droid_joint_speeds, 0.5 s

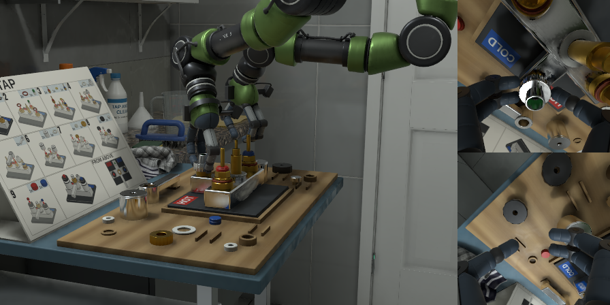R joints -3 4 90 -25 -62 -139, 548 -238 91, 0 0 -100, -84 54 0, 38, tips 0 -28 130, 12 27 131, -12 27 130. L joints -29 38 36 -15 -110 -22, 548 -4 74, 1 0 -100, -64 77 -1, 39, tips 0 31 130, 12 -25 131, -12 -25 130. Torso joints 821. Base. Camera 52 1174 379, 34 -92 -21, -94 -35 0

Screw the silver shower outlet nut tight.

[0.00, 0.00, 0.00, 0.00, 0.00, 0.00, 0.70, 0.000, 0.000, 0.000, 0.000, 0.000, 0.000, 0.000, 0.000, 0.000, -0.09, -0.13, 0.24, -0.47, 0.06, -0.75, 0.85, 0.000, -0.010, -0.002, 0.000, 0.004, 0.000, 0.000, 0.004, -0.001, 0.000, 0.000, 0.000, 0.000]
